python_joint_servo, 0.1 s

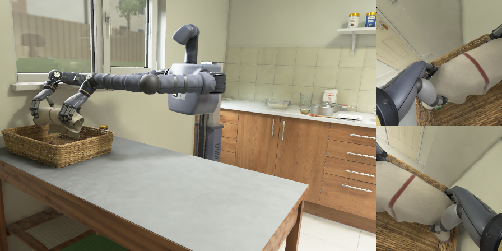R joints 79 36 -60 39 87 -68 -20, 729 -349 183, -9 15 -98, 94 34 -3, 77, tips 11 1 125, 20 96 124, 4 91 125, -12 87 121, -27 89 109. L joints 88 -13 -88 50 53 -75 93, 661 -162 186, 6 -25 -97, -94 -35 4, 60, tips 11 -9 124, 20 -87 125, 4 -81 125, -12 -78 122, -27 -80 109. Torso joints 684. Base. Camera 1057 1263 463, -61 -77 -21, -79 62 4
right.servo_j([1.383, 0.628, -1.041, 0.680, 1.521, -1.183, -0.357])
right.gripper.move(0.077)
right.move_thumb(0.011, 0.001, 0.125)
right.move_index(0.020, 0.096, 0.124)
right.move_middle(0.004, 0.091, 0.125)
right.move_ring(-0.012, 0.087, 0.121)
right.move_little(-0.027, 0.089, 0.109)
left.servo_j([1.538, -0.226, -1.543, 0.871, 0.925, -1.301, 1.628])
left.gripper.move(0.060)
left.move_thumb(0.011, -0.009, 0.124)
left.move_index(0.020, -0.087, 0.125)
left.move_middle(0.004, -0.081, 0.125)
left.move_ring(-0.012, -0.078, 0.122)
left.move_little(-0.027, -0.080, 0.109)
torso.move(0.684)
base.move(0.000, 0.000, 0.000)

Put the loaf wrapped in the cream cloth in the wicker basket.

right.servo_j([1.374, 0.622, -1.036, 0.668, 1.525, -1.177, -0.375])
right.gripper.move(0.063)
right.move_thumb(0.015, 0.014, 0.126)
right.move_index(0.021, 0.084, 0.126)
right.move_middle(0.005, 0.089, 0.125)
right.move_little(-0.028, 0.090, 0.109)
left.servo_j([1.526, -0.246, -1.548, 0.844, 0.912, -1.284, 1.630])
left.gripper.move(0.045)
left.move_thumb(0.016, -0.016, 0.124)
left.move_index(0.021, -0.081, 0.125)
left.move_middle(0.004, -0.080, 0.125)
left.move_ring(-0.013, -0.078, 0.122)
